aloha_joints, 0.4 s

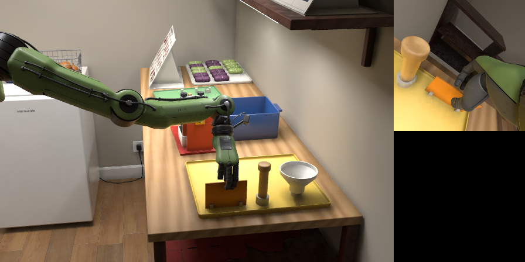R joints 40 49 35 -99 100, 372 -681 94, -3 5 -100, -78 -63 -1, 26, tips 15 27 124, 23 67 125, 6 68 125, -10 40 66. Torso joints 793. Base. Camera -650 -1185 763, 79 47 -40, 51 -86 -1
[0.704, 0.854, 0.616, -1.722, 1.740, 0.27, 0.015, 0.027, 0.124, 0.023, 0.067, 0.125, 0.006, 0.068, 0.125, -0.010, 0.040, 0.066, 0.793, 0.000, 0.000, 0.000]

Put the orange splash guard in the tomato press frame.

[0.705, 0.854, 0.615, -1.722, 1.740, 0.15, 0.015, 0.032, 0.124, 0.023, 0.063, 0.125, 0.006, 0.059, 0.125, -0.010, 0.040, 0.065, 0.793, 0.000, 0.000, 0.000]
